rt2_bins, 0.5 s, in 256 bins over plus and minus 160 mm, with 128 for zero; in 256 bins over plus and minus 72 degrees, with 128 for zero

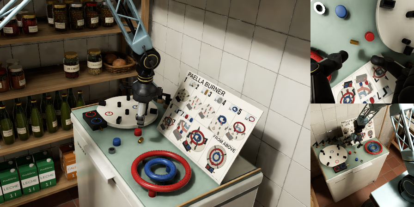R 720 35 977, 6 12 -99, 66 74 13, 51, tips 0 -45 172, 30 125 157, 0 29 160, -30 125 157. Base. Camera 119 -906 1623, 51 73 -46, 83 -55 5

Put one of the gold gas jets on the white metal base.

0 118 123 103 121 116 211 205 128 139 121 128 128 128 128 128 128 128 128 128 128 128 128
